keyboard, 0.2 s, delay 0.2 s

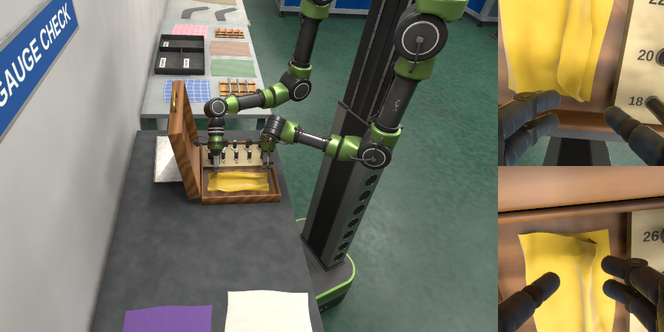R -65 930 1040, 0 100 0, -12 0 99, 36, tips 0 -27 145, 12 26 147, -12 26 146. L 134 928 1080, 0 100 1, -12 -1 99, 38, tips 0 29 146, 12 -26 146, -12 -26 147. Base. Camera 1015, 5 66 75, 100 -7 0

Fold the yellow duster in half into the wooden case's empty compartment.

R> d4 r13 s5 L> d1 r12 s8 x2
